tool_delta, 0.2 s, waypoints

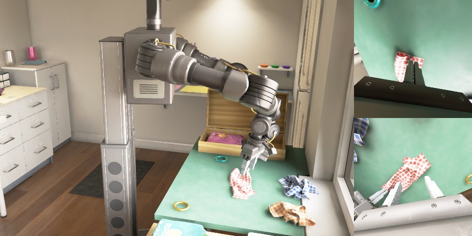R 289 635 1299, -16 98 13, -64 -1 -77, 60. L 323 716 1465, -44 89 -13, 88 39 -28, 2. Base. Camera 742, 0 31 95, 100 -1 0

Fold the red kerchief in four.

R501497503504500519500 L500500500500500500502 B500500500
